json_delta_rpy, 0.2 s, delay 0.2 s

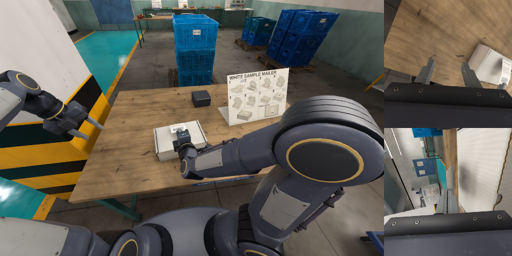R 447 -6 147, 95 15 -26, -26 -4 -97, 0. L 436 337 212, 17 -26 -95, 46 -83 31, 55. Base. Camera 51 -9 592, 68 -9 -73, -13 -99 0

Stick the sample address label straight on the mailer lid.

{"right": {"position": {"x": -4.7, "y": -0.8, "z": -15.4}}}
